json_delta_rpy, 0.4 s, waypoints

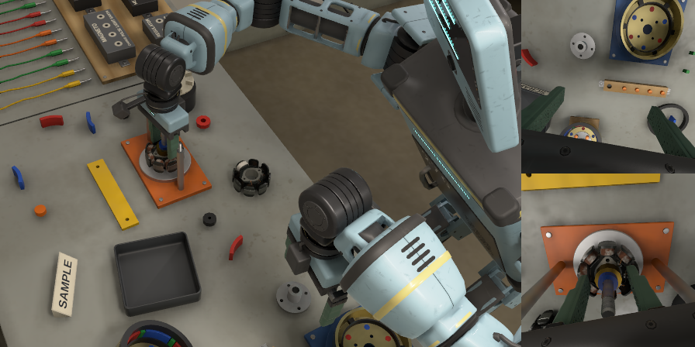R 565 -362 71, 0 0 -100, 30 -95 0, 49. L 487 112 217, 1 -1 -100, 0 100 -1, 110. Base. Camera 810 478 1029, -32 -56 -76, -91 40 9

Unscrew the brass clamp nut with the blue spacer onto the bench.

{"right": {"position": {"x": -0.1, "y": -0.3, "z": -0.2}, "rotation": {"roll": -0.3, "pitch": 0.0, "yaw": -22.6}}, "left": {"position": {"x": -0.2, "y": 0.1, "z": 0.2}, "rotation": {"roll": 0.3, "pitch": 0.4, "yaw": 0.0}}, "base": {"forward": -0.6, "left": -0.2, "turn_left": 0.0}}
